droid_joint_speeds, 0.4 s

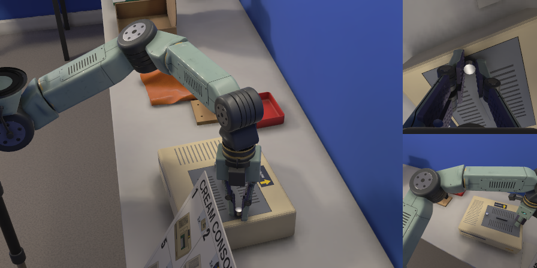R joints -5 113 92 81 66 92 -144, 681 -345 880, 0 0 -100, -93 36 0, 14. Torso joints 541. Camera 437 -1157 1706, 17 78 -60, 97 -24 -4

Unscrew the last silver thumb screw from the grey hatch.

[0.01, -0.05, -0.05, -0.01, 0.05, 0.05, 0.53, 0.76, 0.000]
